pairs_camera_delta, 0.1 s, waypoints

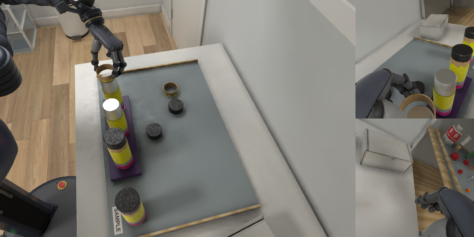R -169 348 386, -2 56 82, 98 19 -11, 96, tips 15 -12 123, 21 106 124, 4 106 125, -13 107 122, -28 104 102. L -230 -154 758, -20 86 48, -92 -33 20, 53, tips 15 -13 124, 24 -80 126, 6 -81 125, -10 -43 56, -22 -42 51. Base. Camera 772, 2 -56 -83

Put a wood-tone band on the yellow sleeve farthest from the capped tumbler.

R: position x=+0 y=-1 z=+0 | L: position x=+0 y=+8 z=+12 rotation rx=+0.1 ry=-0.3 rz=-0.3 grip=-14 thumb thumb_x=+1 thumb_y=-13 thumb_z=-2 index index_x=+0 index_y=+7 index_z=-1 middle middle_x=+0 middle_y=+7 middle_z=-1 ring ring_x=+0 ring_y=+1 ring_z=+0 little little_x=+1 little_y=+1 little_z=+1 | base forward=+0 left=+0 turn_left=+0.0
